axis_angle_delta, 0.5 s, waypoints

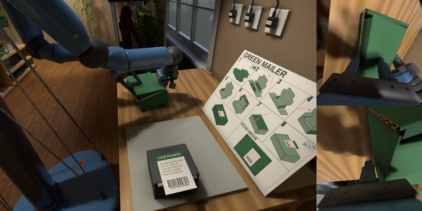R 598 -82 812, 8 49 -87, -99 15 -1, 0. L 449 -58 851, 53 -8 -85, 84 -12 53, 51. Base. Camera 180 -774 1239, 40 72 -56, 86 -50 -3

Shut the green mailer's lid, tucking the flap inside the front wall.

right position: 1.7 -0.3 5.8; rotation: -0.24 0.40 0.88 0.9
left position: -0.4 0.2 -0.1; rotation: 0.14 0.99 -0.01 7.3; gripper: 5.2
base: 0.0 0.0 0.0
